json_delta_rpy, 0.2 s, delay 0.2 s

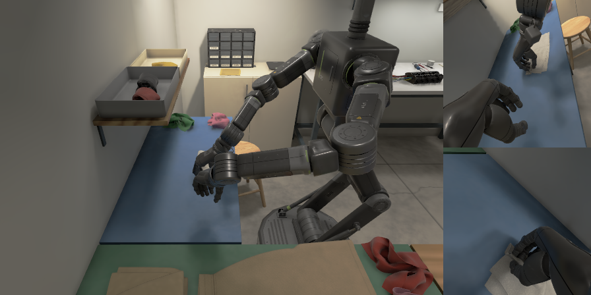R 541 158 815, 2 0 -100, 100 7 2, 6, tips 16 41 122, 21 61 124, 4 64 125, -13 60 122, -28 62 110. L 504 364 913, 2 -4 -100, -50 86 -5, 25, tips 15 -27 124, 21 -66 126, 4 -67 125, -13 -67 122, -27 -69 109. Base. Camera 480 1033 1538, -1 -84 -55, -100 1 0

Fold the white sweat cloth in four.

{"right": {"position": {"x": -2.1, "y": -0.3, "z": 0.1}, "grip": 0.00, "index": {"index_x": 0.1, "index_y": -1.2, "index_z": -0.2}, "ring": {"ring_x": 0.0, "ring_y": -1.1, "ring_z": 0.0}}}
